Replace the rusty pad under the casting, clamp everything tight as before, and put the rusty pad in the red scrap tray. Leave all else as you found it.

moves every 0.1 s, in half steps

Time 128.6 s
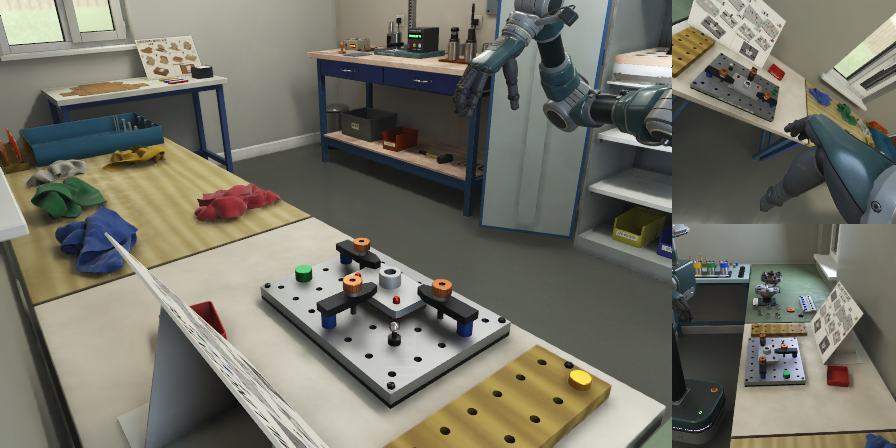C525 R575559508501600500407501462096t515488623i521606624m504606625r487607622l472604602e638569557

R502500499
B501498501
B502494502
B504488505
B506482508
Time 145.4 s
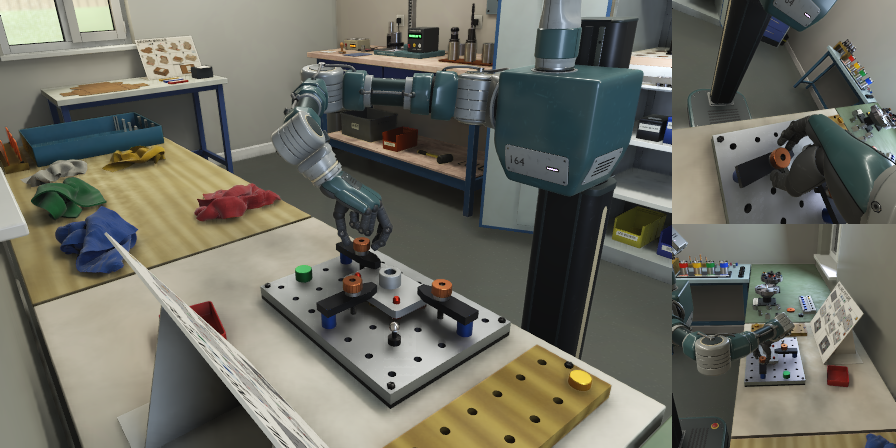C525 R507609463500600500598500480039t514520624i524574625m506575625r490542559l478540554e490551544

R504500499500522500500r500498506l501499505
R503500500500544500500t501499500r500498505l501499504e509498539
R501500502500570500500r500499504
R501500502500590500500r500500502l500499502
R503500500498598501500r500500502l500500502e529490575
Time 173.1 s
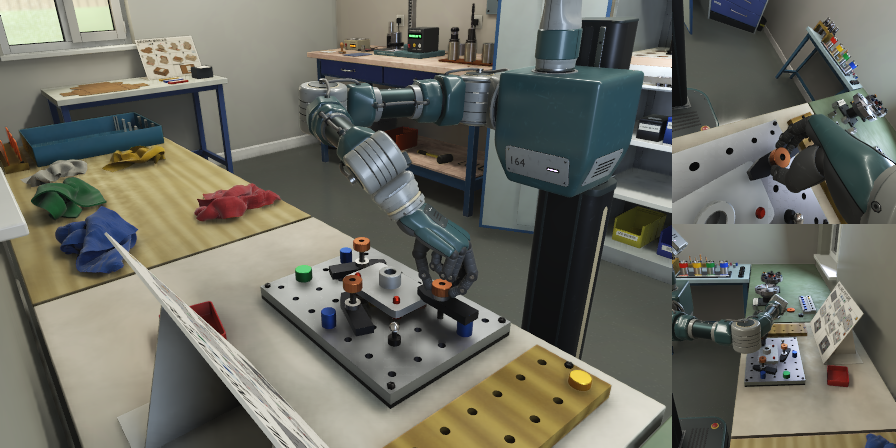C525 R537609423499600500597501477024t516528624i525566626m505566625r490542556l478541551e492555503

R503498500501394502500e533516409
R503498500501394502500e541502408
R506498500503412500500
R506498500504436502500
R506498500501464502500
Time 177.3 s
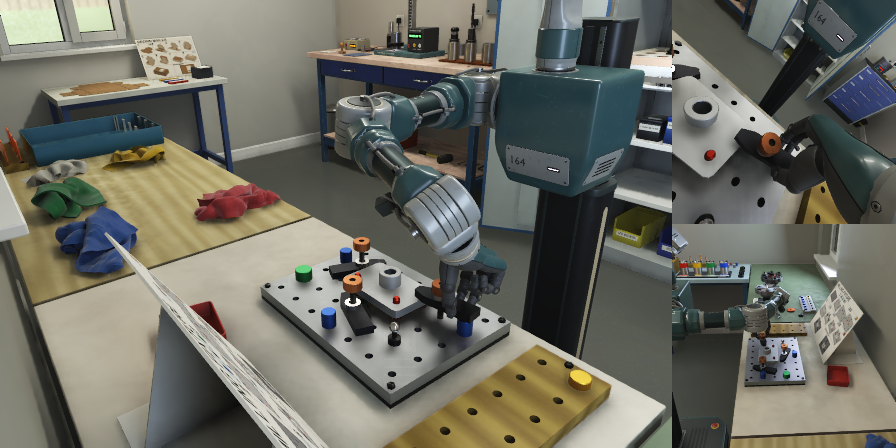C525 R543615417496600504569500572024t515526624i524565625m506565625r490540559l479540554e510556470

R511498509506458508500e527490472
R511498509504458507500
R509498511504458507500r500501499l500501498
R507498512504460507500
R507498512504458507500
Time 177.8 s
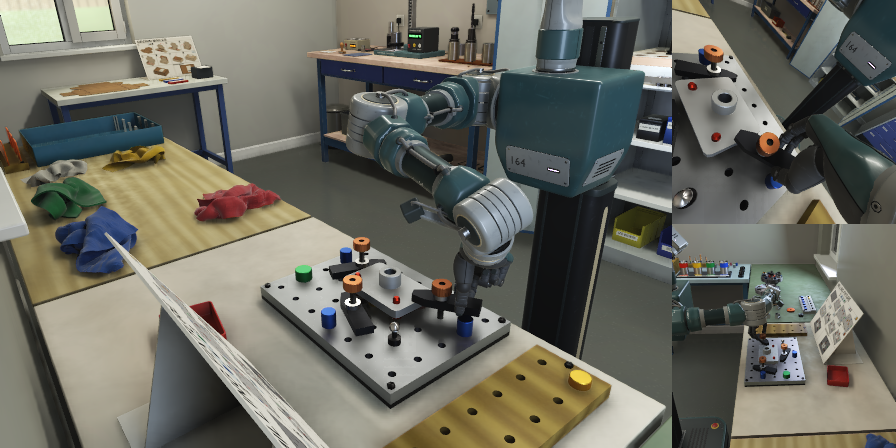C525 R544615420487599504533500594024t515526624i524565625m506565625r490542557l478542551e515554465

R506498513502458506500m500484493r499501499e511486491
R506496513500458503500e506484495
R503496513500458503500e505486496
R502498514501458502500e502492499
R500498513501458502500e498488504
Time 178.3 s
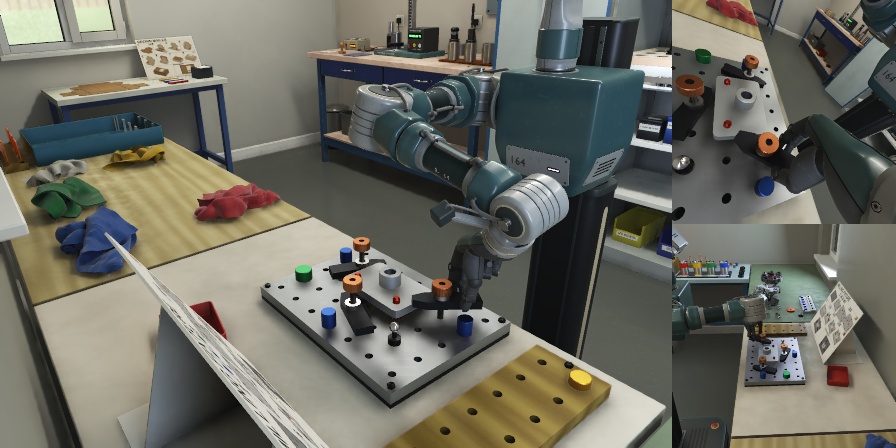C525 R545615424484599499495500600024t515526624i525565625m507565625r490542556l478542551e516551465

R500498513500460500500
R499502511500462500500e494502505
R499506508500464500500e492506506
R500514506500478500500
R500518503500492500500e499522498
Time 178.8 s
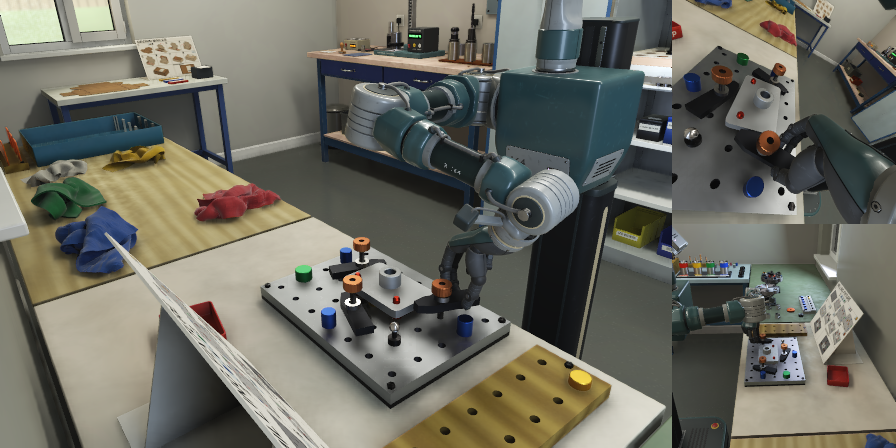C525 R544616426486599495465500594024t515526624i525565625m507565625r490542556l478542551e515551466

R502520499500498500500
R502520499502500499500
R500514500505500491500
R499508498507500484500
R500502500503500487500
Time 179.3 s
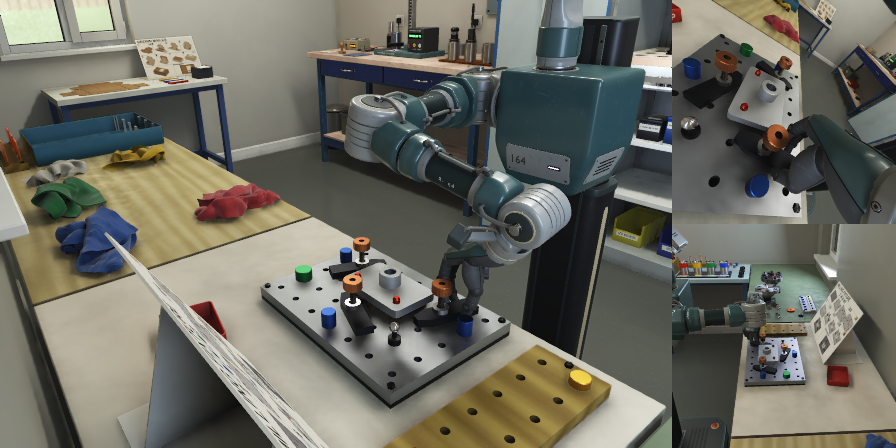C525 R544621426491600497463499593024t515526624i525565625m507565625r490542556l478542551e514556467

hold
R503498500500500500500t504535485r500501500
hold
Rt503527490i497485495m499488495
R503500500t501509498i499495499m500496499r500499500
Rt500499500i500501500m500501500
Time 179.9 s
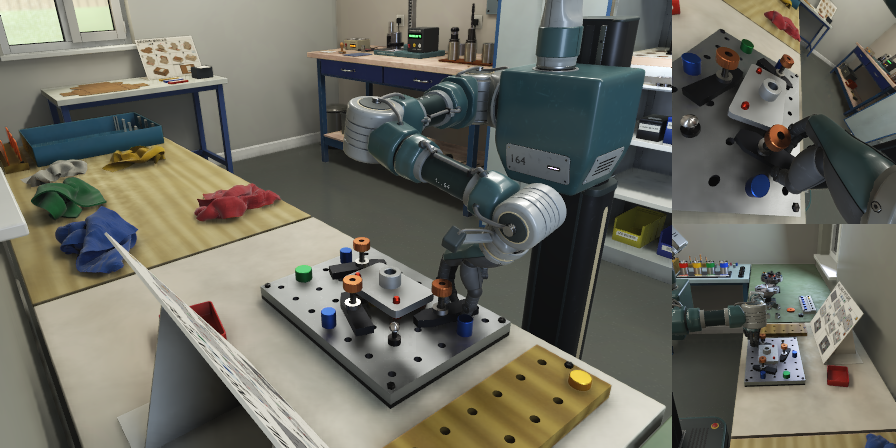C525 R544621426495600498463500593025t515526624i524566626m507566625r490543556l478542551e513557467

Rt500499500m500501500
Rt500498500i500501500m500501500
Rt500498500i500502500m500502500
Rt500495500i500505500m500505500r500500501l500499501
R503488500t500497500m500505500r500498503l501497503
R501472502t500499500i499502500m500505500r500499506l500499504
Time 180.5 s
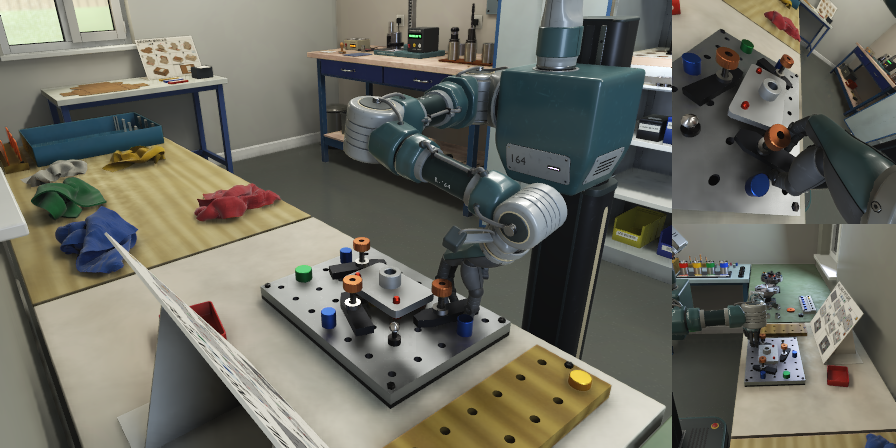C525 R544621426495600498463500593034t515521624i525571626m507570625r490542557l478541551e513556467

R501448502t500501500m500501500l500499503e500458503
R501430502m500499500r500500503l501500505e506434500
R501418502500504500500t500501500r500500502e506418508
R497416503500514500500r500500502l501500504e505426512
R481434511499544498500r500500502e491442526
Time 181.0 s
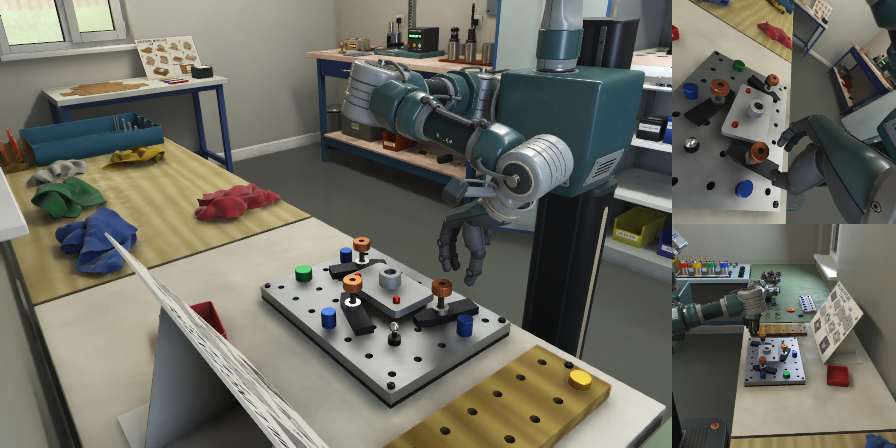C525 R544605426494600498465500594035t515522624i524571626m507572625r490541563l479539558e514540469

R467456520496576495500r500500502e476450543
R457478523496594495500r500500502e463474555
R455490525496598495500e452500561
R457498526498598494500e447510571
R457500526499598496500e449508579
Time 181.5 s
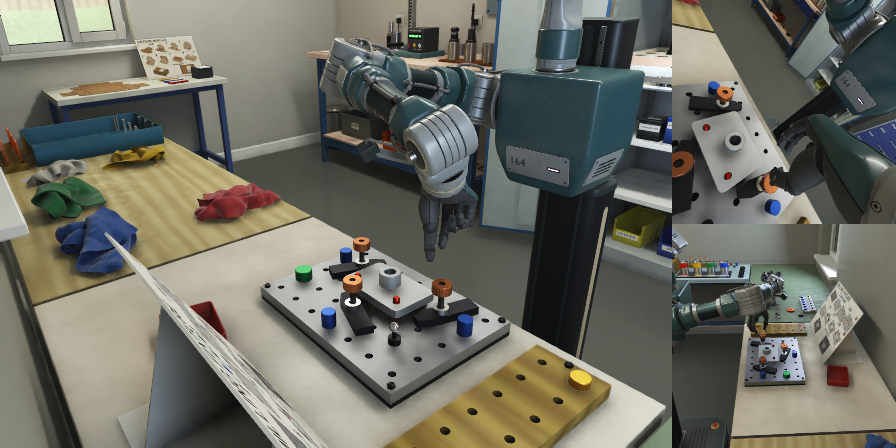C525 R533596432497600499546503589035t515522624i524571626m507572625r490541566l479539559e504534484

R458500525499598496500e450516587
R458500525497596497500
R458504525497596497500
R460512523500594497500e469508599
R466532518500578497500e479510581
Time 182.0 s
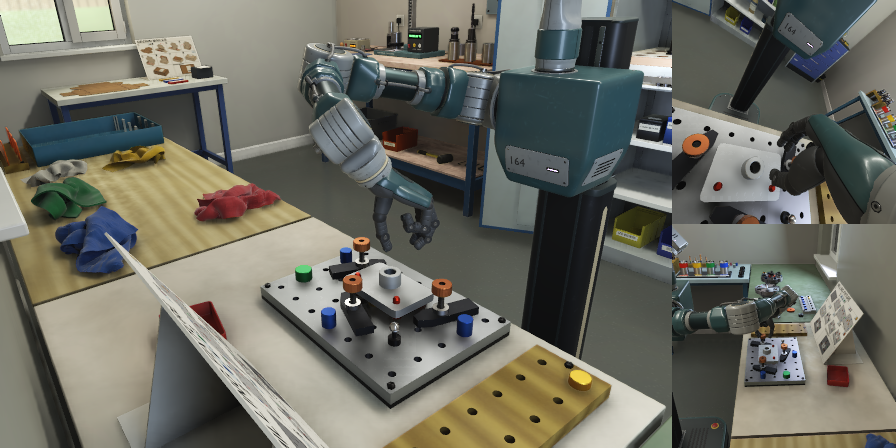C525 R522598439499600500598501520035t515522624i524571626m507572625r490541566l479539559e493537509

R476550512499556498500
R490550506500528500500
R498534501
R504516499
hold
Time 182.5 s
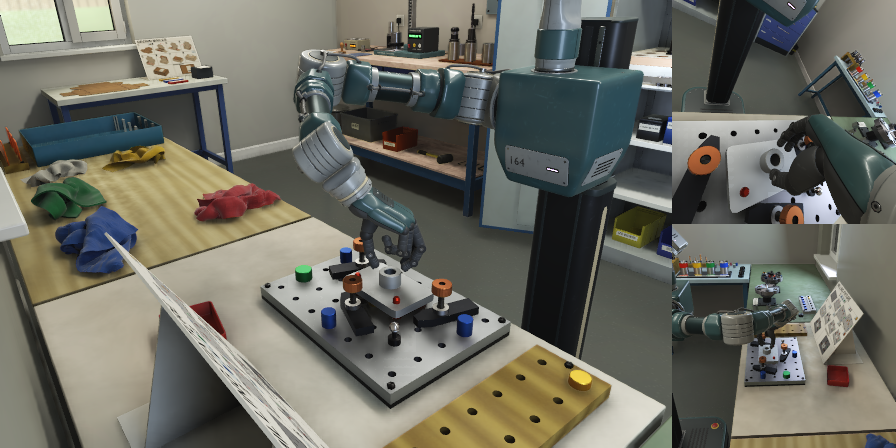C525 R518607440500600500600500494035t515522624i524571626m507572625r490541566l479539559e490542516

R503500500500500500500
hold
Rt500497500i500503500m500503500
R503504500t500493500i500507500m500507500
R503510500
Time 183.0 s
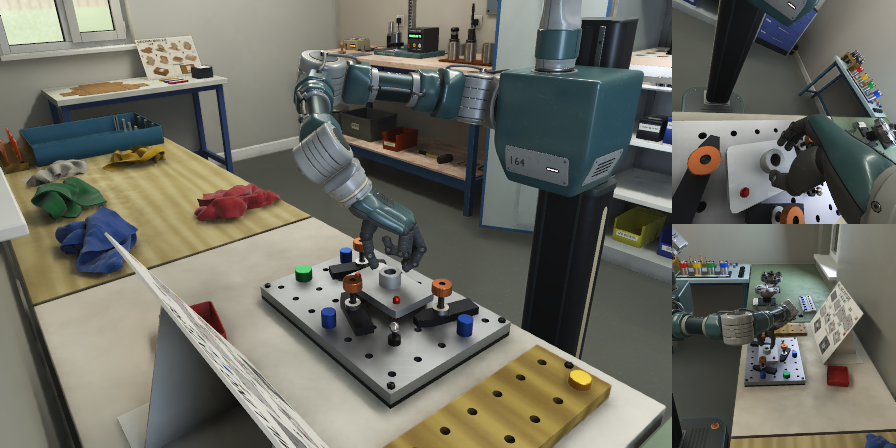C525 R518608440500600500600500494038t515520624i524573626m507573625r490541566l479539559e490542516

R503518500
R502522499
R502520499
R502514499e500502497
R503508500
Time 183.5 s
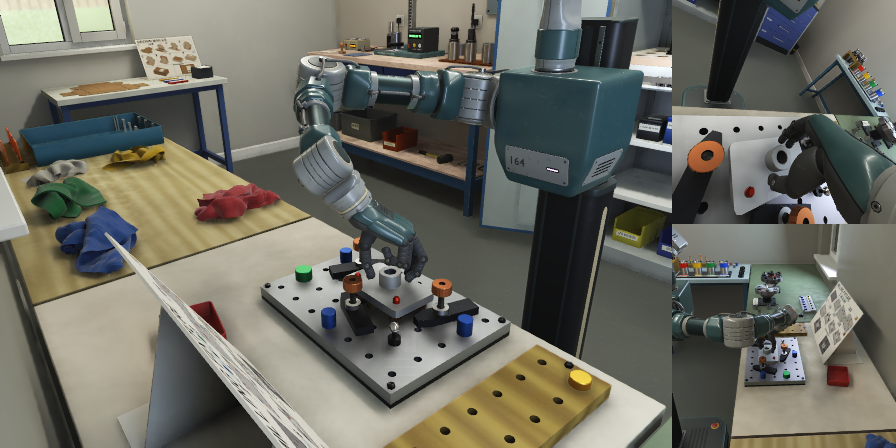C525 R518613440500600500600500494049t515515624i524578626m507579625r490541566l479539559e490544515

hold
hold
hold
Rt500506500i500494500m500495500
hold
Ri500494500m500495500
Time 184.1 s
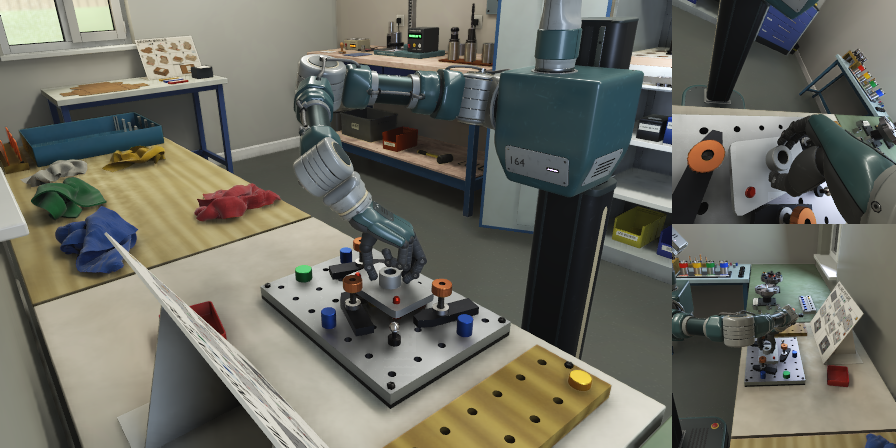C525 R518613440500600500600500494039t515520624i524573626m507574625r490541566l479539559e490544515

Rt500504500i500494500m500495500
Rt500504500i500494500m500495500
Ri500498499m500495500
Rt500501500i500497499m500499500
Rt501512497i499492498m499495498r500500499l500500499
Rt502524494i498486497m499489496r500500497l500500497
Rt503531490i498482495m499485494
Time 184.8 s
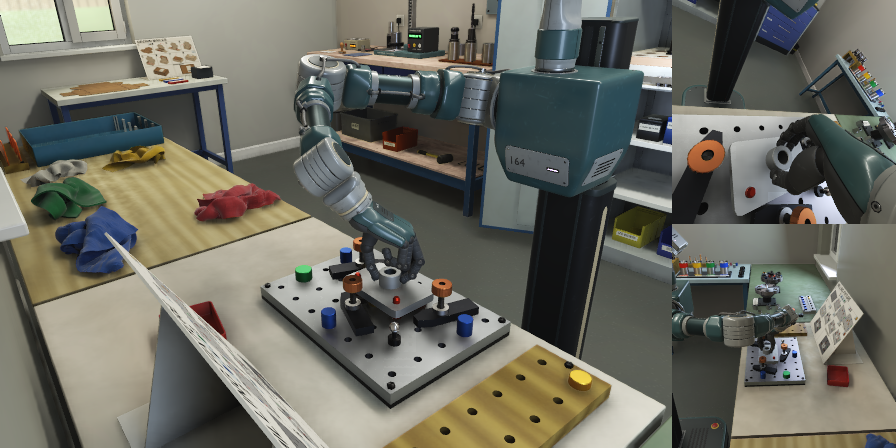C525 R518613440500600500600500494031t515524624i524569626m506569625r490541564l479539558e490544515

R503496500m500486495r500500497
R503490500t503530490i498481495m500485495r500500497l501501498
R503484500l501501498
R504478499t503531489r500500497l501501498
R504474499l500500498
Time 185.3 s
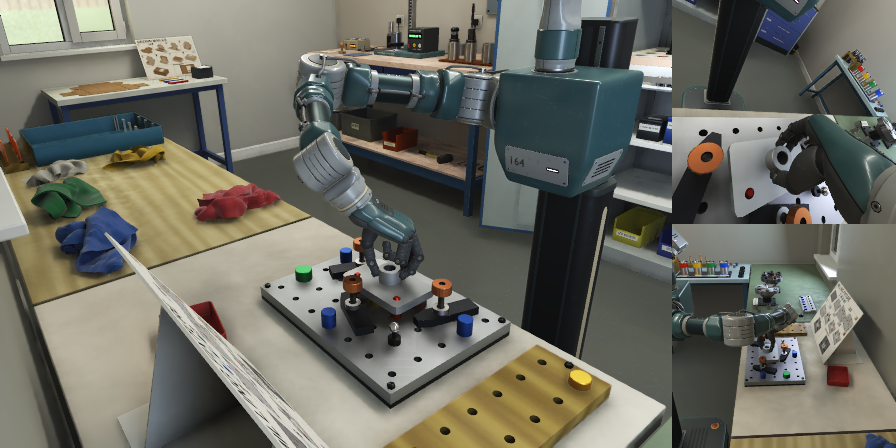C525 R518611440500600500600500494030t515523624i525568626m506568625r490541560l479540554e490543516

R503470500r500501497l500500498
R503472500
R504476499i496482494m499486494r500501498l500501498
R504484499
hold
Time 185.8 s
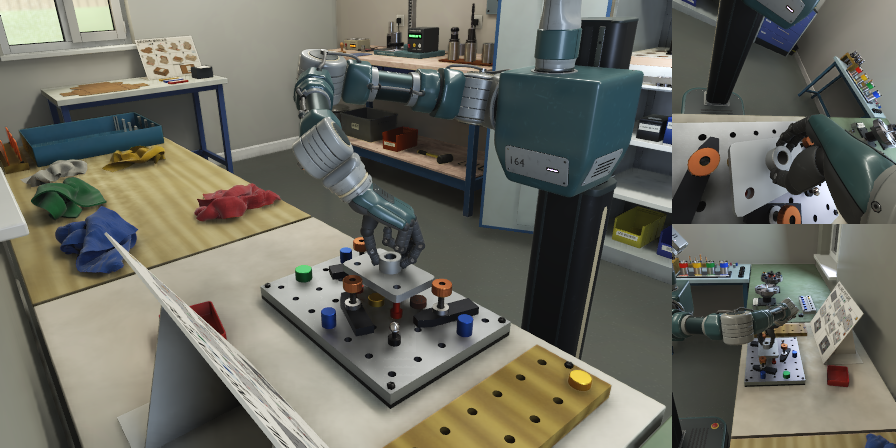C525 R518606440500600500600500494030t515524624i524568626m506568625r490541557l478541552e490541516

Rr500501499l500501499
R503496500
hold
R503490500
R503482500
R503464500e504478502
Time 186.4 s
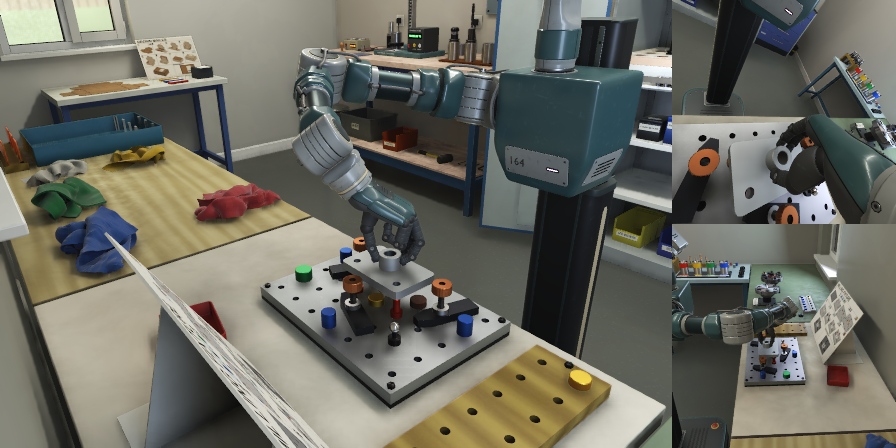C525 R518604440500600500600500494030t515523624i524568626m506568625r490542556l478542551e490541517

R503442500e505472503
R492432515e504472520
R468438540e502478543
R442454565e499492564
R428478579e498504572
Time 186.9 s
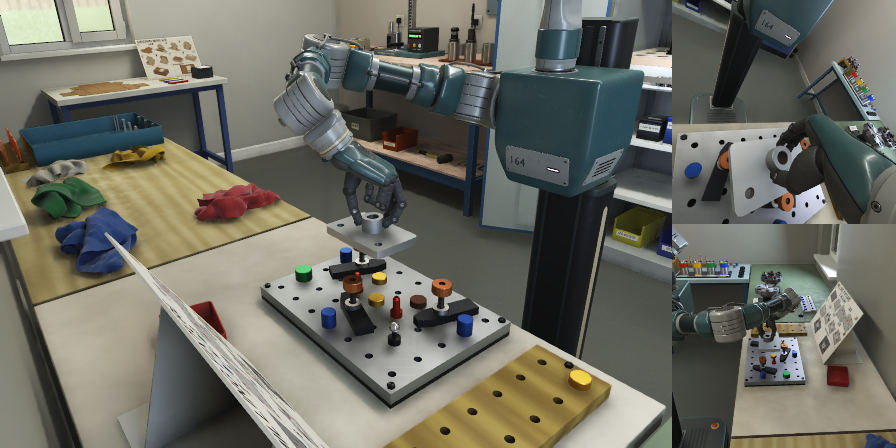C525 R512591448500600500600500494030t515523624i524568626m506568625r490542556l478542551e491535525

R423492586e499510574
R423498588501500502500e502512571
R422496587e504514564
R423496586e506516557
R423496586e508512550
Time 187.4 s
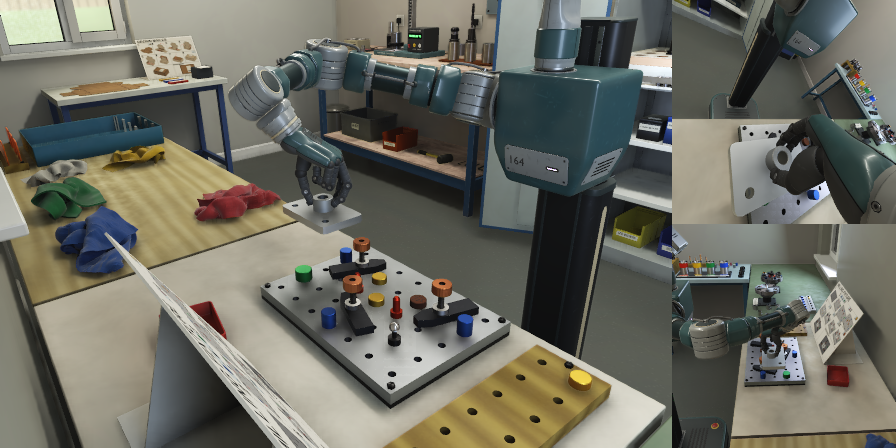C525 R490590471500600500600500494030t515523624i524568626m506568625r490542556l478542551e492538544

R423496588e509510545
R428506582e507512536
R439526570e503518526
R459550548e499526514
R481568521e497524503
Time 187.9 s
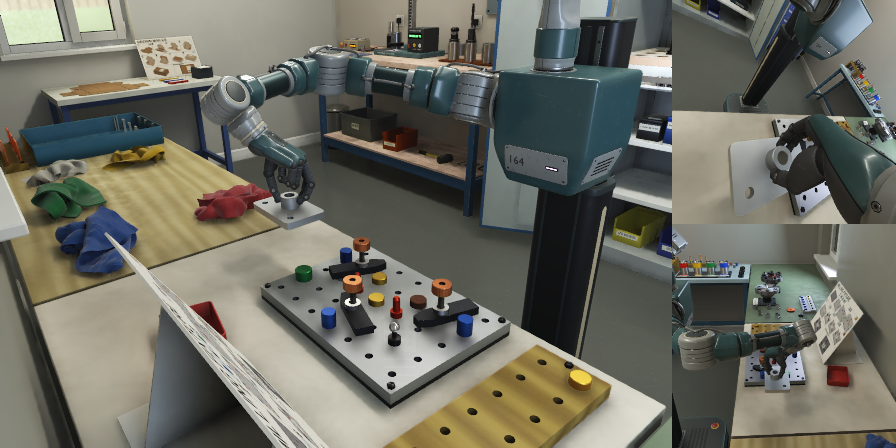C525 R472598491500600500600500494030t515523624i524568626m506568625r490542556l478542551e493543553

R495578504e494524492
R503580497
R504572499
R503556500
R502540499
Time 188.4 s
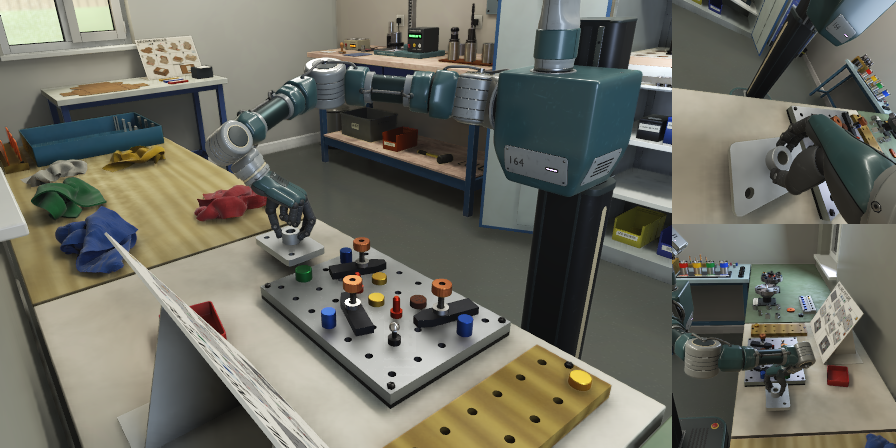C525 R471617491500600500600500494030t515523624i524568626m506568625r490542556l478542551e492549552

R503526497
R504518499
R503514500
R503510500
hold
